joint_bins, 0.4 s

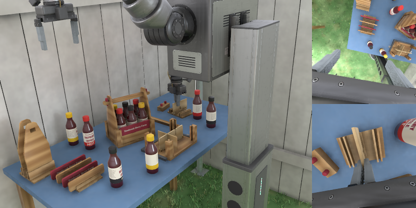R joints 72 38 -116 88 -53 -13 58, 474 -321 69, 0 0 -100, -99 16 0, 4. L joints -3 134 16 122 -71 42 137, 357 450 572, 0 0 -100, 0 -100 0, 110. Torso joints 921. Base. Camera -541 1003 741, 62 -69 -37, -76 -65 -5

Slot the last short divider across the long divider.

141 135 132 151 113 126 136 0 128 128 128 128 128 128 128 255 128 128 128 128
